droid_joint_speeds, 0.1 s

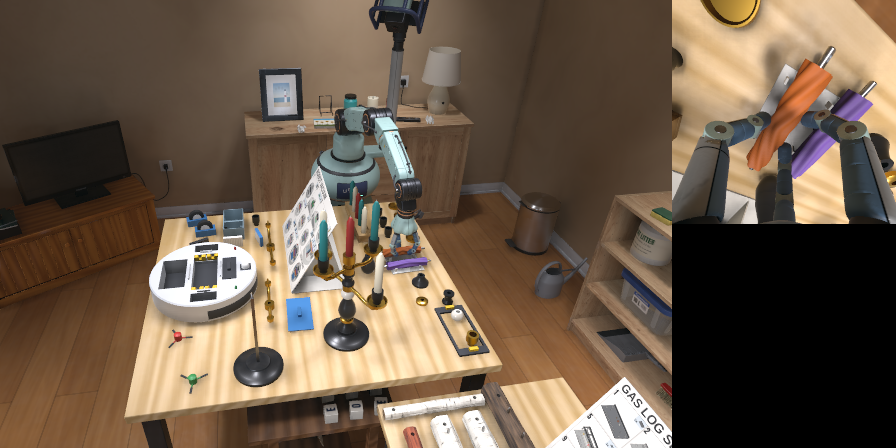R joints -5 60 52 -1 64 3, 668 55 42, -1 -1 -100, 100 4 -1, 41, tips 0 -26 148, 25 16 147, -25 16 147. Torso joints 319. Base. Camera 2068 -479 1080, -83 17 -53, 19 98 2

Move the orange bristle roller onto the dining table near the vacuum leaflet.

[0.04, -0.51, 0.44, 0.00, 0.07, -0.05, 0.82, 0.000, 0.000, 0.000, 0.000, 0.000, 0.000, 0.000, 0.000, 0.000, 0.000, 0.000, 0.000, 0.00]
